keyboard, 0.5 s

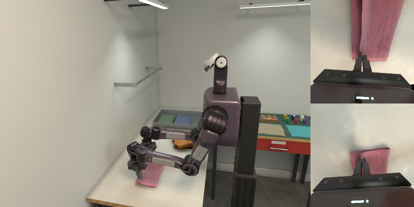R -67 871 1420, 13 99 -4, 96 -13 -26, 3. L -126 872 1199, 13 99 -4, 96 -14 -26, 4. Base. Camera 1713, -1 31 95, 100 4 0

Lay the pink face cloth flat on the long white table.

R> a4 f5 w1 l1 x3 L> a4 f5 w1 l1 x4
